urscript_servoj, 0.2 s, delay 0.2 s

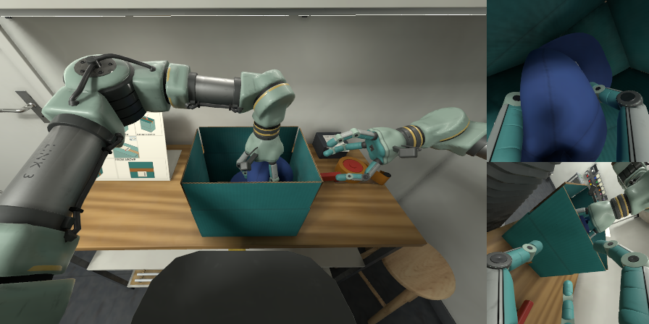R joints 91 72 -93 99 -45 76 136, 444 -243 1045, -1 93 -38, 87 20 46, 88, tips 0 -52 146, 45 26 146, -45 26 146. L joints 105 6 -97 95 -107 100 144, 443 -55 978, 0 0 -100, 4 100 0, 51, tips 0 40 146, 26 -15 146, -26 -15 147. Torso joints 328. Base. Head 0 45. Camera 108 -3 1366, 71 0 -71, 0 -100 0
servoj([1.5812, 1.2621, -1.6314, 1.7241, -0.7885, 1.3350, 2.3738]) # right
rq_move(97) # right
set_thumb([0.000, -0.052, 0.146]) # right
set_index([0.045, 0.026, 0.146]) # right
set_middle([-0.045, 0.026, 0.146]) # right
servoj([1.8297, 0.0981, -1.7013, 1.6541, -1.8615, 1.7407, 2.5174]) # left
rq_move(164) # left
set_thumb([0.000, 0.040, 0.146]) # left
set_index([0.026, -0.015, 0.146]) # left
set_middle([-0.026, -0.015, 0.147]) # left
set_torso([0.328])
set_base([0.000, 0.000, 0.0000])
set_head([0.0001, 0.7796])

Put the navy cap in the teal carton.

rq_move(96) # right
servoj([1.7038, 0.0930, -1.7641, 1.6777, -1.9569, 1.6457, 2.5957]) # left
rq_move(167) # left
set_thumb([0.000, 0.038, 0.146]) # left
set_middle([-0.025, -0.015, 0.147]) # left
set_base([0.000, 0.000, 0.0002])
set_head([-0.0024, 0.7803])
